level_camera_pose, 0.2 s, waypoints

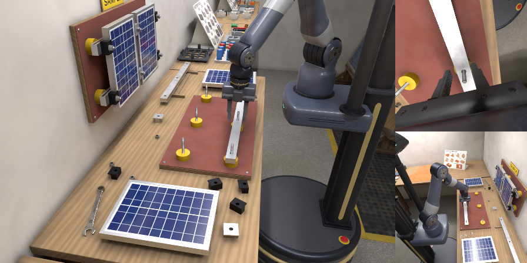R 143 535 990, 0 100 1, 98 0 -20, 42. Base. Camera 604, 0 52 86, 100 -1 0
R536634498500600501598500480042 B500500500

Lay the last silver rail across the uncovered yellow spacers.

R526629515500600501598500480042 B500499500
